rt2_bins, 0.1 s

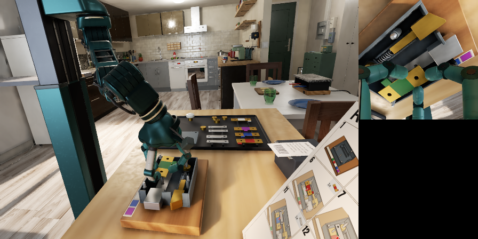R 367 -502 863, -9 2 -100, -97 -23 9, 31, tips 0 -27 136, 18 10 136, -21 12 136. Base. Camera 440 -939 1154, -4 94 -33, 100 1 -7

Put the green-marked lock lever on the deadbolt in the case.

0 128 128 127 128 128 128 227 128 128 128 128 128 128 128 128 128 128 128 128
